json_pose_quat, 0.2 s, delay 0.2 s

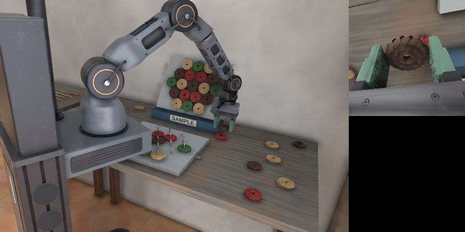R 542 -114 87, 0 -1 -100, -39 92 -1, 55. Base. Camera -284 -742 524, 61 70 -37, 77 -64 6
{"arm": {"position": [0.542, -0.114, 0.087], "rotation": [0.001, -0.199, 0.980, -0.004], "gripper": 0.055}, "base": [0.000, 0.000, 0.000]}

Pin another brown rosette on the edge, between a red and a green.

{"arm": {"position": [0.460, -0.076, 0.086], "rotation": [-0.002, -0.199, 0.980, -0.003], "gripper": 0.045}}
